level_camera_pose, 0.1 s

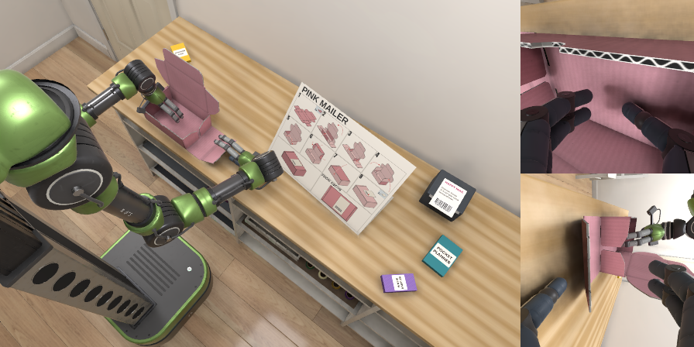R -115 1052 648, -71 29 64, -31 -95 9, 92, tips 0 -55 146, 12 54 147, -12 54 147. L -318 1087 820, 47 87 -14, -63 44 64, 33, tips 0 25 145, 12 -25 147, -12 -25 147. Base. Camera 1117, 0 88 47, 100 0 0
R471763412429529564469405509092t500500500i500500500m500500500 L420772455547587486437544564033t500500500i500500500m500500500 B500500500

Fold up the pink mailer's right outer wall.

R471763412429529564470405509094i500501500m500501500 L420775455548586484438546564062t500529502
